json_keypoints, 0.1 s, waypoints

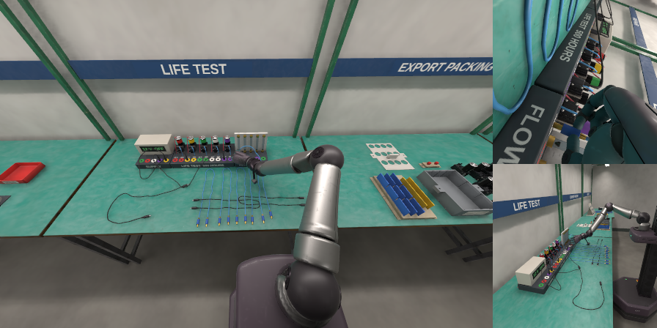R 746 175 75, 94 2 -35, 0 100 6, 1, tips 19 35 106, 18 57 107, 7 46 62, -10 43 55, -23 42 51. Base. Camera 22 151 785, 67 -2 -74, -3 -100 0
{"arm": {"points": [633.4, 172.1, 116.0, 746.1, 164.4, 74.0, 746.0, 185.5, 75.2], "thumb": [18.6, 35.3, 106.0], "index": [18.4, 57.0, 107.3], "middle": [6.6, 45.7, 61.7], "ring": [-9.9, 43.0, 55.3], "little": [-22.5, 41.7, 50.7]}, "base": [0.0, 0.0, 0.000]}

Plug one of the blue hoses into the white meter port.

{"arm": {"points": [634.1, 172.7, 114.4, 746.2, 165.5, 71.1, 746.2, 185.5, 72.3], "thumb": [19.1, 43.9, 101.8], "index": [19.9, 48.0, 101.5], "middle": [6.6, 45.8, 61.7], "ring": [-10.6, 43.8, 55.7], "little": [-22.2, 41.6, 50.9]}, "base": [-0.1, 0.3, 0.000]}
